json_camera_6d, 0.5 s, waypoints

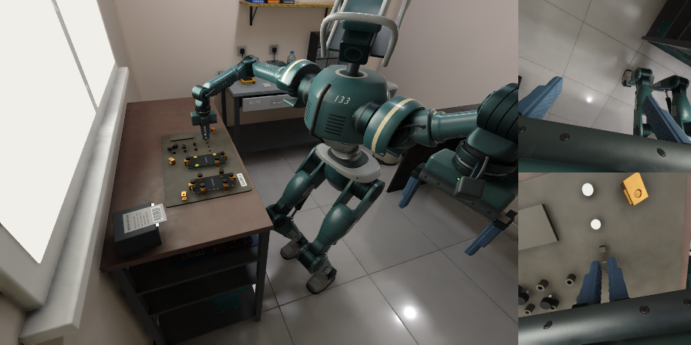R -256 -175 1186, -4 78 62, 94 -17 28, 11. L 315 89 440, -4 78 62, -54 -54 64, 110. Base. Camera 649, 4 -78 -62
{"right": {"position": [-0.256, -0.175, 1.186], "rotation": [-0.325, -0.597, 0.734, 0.945, -0.171, 0.279], "gripper": 0.011}, "left": {"position": [0.315, 0.089, 0.440], "rotation": [-0.841, 0.310, -0.443, -0.540, -0.541, 0.645], "gripper": 0.110}, "base": [0.000, 0.000, 0.000]}

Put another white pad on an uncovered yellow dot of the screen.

{"right": {"position": [-0.256, -0.088, 1.069], "rotation": [-0.325, -0.597, 0.733, 0.945, -0.172, 0.280], "gripper": 0.008}, "left": {"position": [0.315, 0.089, 0.439], "rotation": [-0.841, 0.311, -0.443, -0.540, -0.541, 0.645], "gripper": 0.110}, "base": [0.000, 0.000, 0.000]}
